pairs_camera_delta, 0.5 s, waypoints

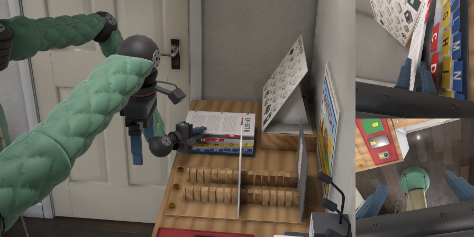R -76 59 1192, 2 89 45, -15 45 -88, 110. L 97 51 2081, 76 -22 61, 0 94 34, 14. Base. Camera 1081, -2 -89 -46

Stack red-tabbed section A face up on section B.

R: position x=-1 y=+0 z=-1 rotation rx=+0.0 ry=+0.0 rz=+0.0 | L: position x=-50 y=-3 z=-43 rotation rx=-17.2 ry=-0.9 rz=+2.6 | base forward=+0 left=+0 turn_left=+0.0
